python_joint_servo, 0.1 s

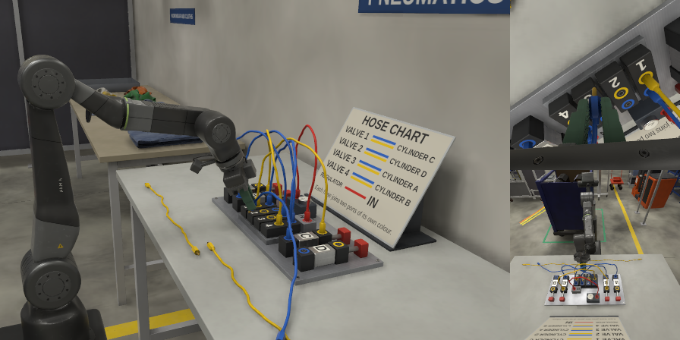R joints -4 11 89 3 53 29, 541 -23 97, 44 7 -89, 39 88 27, 14. Torso joints 282. Base. Camera 69 -1106 551, 39 87 -30, 92 -40 2
arm.servo_j([-0.066, 0.194, 1.555, 0.057, 0.930, 0.514])
arm.gripper.move(0.014)
torso.move(0.282)
base.move(0.000, 0.000, 0.000)

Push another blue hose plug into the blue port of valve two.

arm.servo_j([-0.115, 0.201, 1.584, -0.027, 0.806, 0.475])
arm.gripper.move(0.000)
